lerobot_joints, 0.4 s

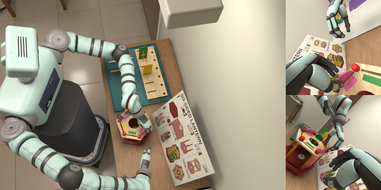R joints 103 46 -133 57 -136 -74 -89, 584 -163 199, -3 32 -95, 7 94 32, 25, tips 13 21 104, 18 58 105, 3 59 105. L joints 73 29 -58 91 70 -86 70, 550 -21 191, 2 0 -100, -89 46 -2, 20, tips 12 -23 105, 20 -56 106, 6 -55 105. Torso joints 267. Base. Camera 601 -368 1439, -7 38 -92, 97 23 2
{"right_j1.pos": 102.8, "right_j2.pos": 45.5, "right_j3.pos": -133.0, "right_j4.pos": 57.3, "right_j5.pos": -135.6, "right_j6.pos": -74.4, "right_j7.pos": -88.8, "right_grip.pos": 31, "right_thumb_x.pos": 12.7, "right_thumb_y.pos": 20.7, "right_thumb_z.pos": 104.0, "right_index_x.pos": 18.0, "right_index_y.pos": 58.1, "right_index_z.pos": 105.0, "right_middle_x.pos": 3.5, "right_middle_y.pos": 58.7, "right_middle_z.pos": 104.8, "left_j1.pos": 73.0, "left_j2.pos": 29.3, "left_j3.pos": -57.8, "left_j4.pos": 91.4, "left_j5.pos": 70.3, "left_j6.pos": -85.8, "left_j7.pos": 70.2, "left_grip.pos": 24, "left_thumb_x.pos": 12.4, "left_thumb_y.pos": -23.3, "left_thumb_z.pos": 105.0, "left_index_x.pos": 19.8, "left_index_y.pos": -55.7, "left_index_z.pos": 105.6, "left_middle_x.pos": 5.6, "left_middle_y.pos": -55.1, "left_middle_z.pos": 105.4, "t1.pos": 267.5, "forward.pos": 0.0, "left.pos": 0.0, "turn_left.pos": 0.0}

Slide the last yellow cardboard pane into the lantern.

{"right_j1.pos": 102.8, "right_j2.pos": 45.6, "right_j3.pos": -133.0, "right_j4.pos": 57.4, "right_j5.pos": -135.6, "right_j6.pos": -74.4, "right_j7.pos": -88.9, "right_grip.pos": 31, "right_thumb_x.pos": 13.0, "right_thumb_y.pos": 20.6, "right_thumb_z.pos": 103.8, "right_index_x.pos": 18.0, "right_index_y.pos": 58.2, "right_index_z.pos": 104.9, "right_middle_x.pos": 3.5, "right_middle_y.pos": 58.8, "right_middle_z.pos": 104.8, "left_j1.pos": 70.9, "left_j2.pos": 42.4, "left_j3.pos": -52.1, "left_j4.pos": 97.4, "left_j5.pos": 82.0, "left_j6.pos": -83.3, "left_j7.pos": 55.0, "left_grip.pos": 25, "left_thumb_x.pos": 12.5, "left_thumb_y.pos": -22.9, "left_thumb_z.pos": 105.0, "left_index_x.pos": 19.8, "left_index_y.pos": -56.0, "left_index_z.pos": 105.6, "left_middle_x.pos": 5.6, "left_middle_y.pos": -55.3, "left_middle_z.pos": 105.4, "t1.pos": 267.5, "forward.pos": 0.0, "left.pos": -0.1, "turn_left.pos": 0.0}
